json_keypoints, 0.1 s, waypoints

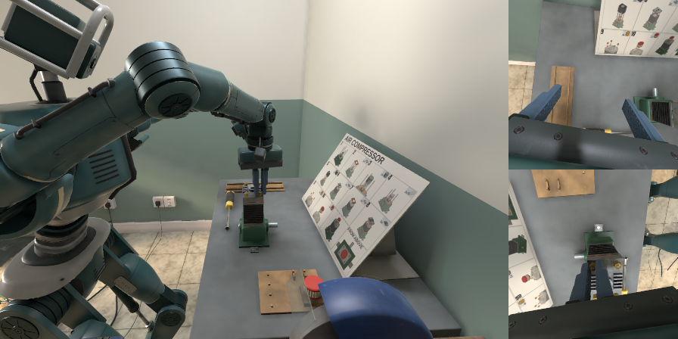R 478 36 175, 0 0 -100, -99 -15 0, 9. L 491 309 212, 49 -9 -87, -18 -98 0, 98. Base. Camera 432 -598 497, 4 92 -38, 100 -5 -1
{"right": {"points": [478.5, 35.9, 295.0, 492.5, 38.4, 174.9, 463.6, 33.9, 175.0]}, "left": {"points": [431.4, 318.9, 316.2, 480.0, 250.3, 212.1, 501.2, 366.9, 212.5]}, "base": [0.0, 0.0, 0.000]}

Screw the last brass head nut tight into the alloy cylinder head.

{"right": {"points": [478.8, 35.8, 295.8, 497.7, 39.0, 175.7, 458.9, 33.0, 175.9]}, "left": {"points": [431.0, 318.0, 316.5, 479.7, 249.3, 212.4, 500.8, 365.9, 212.8]}}
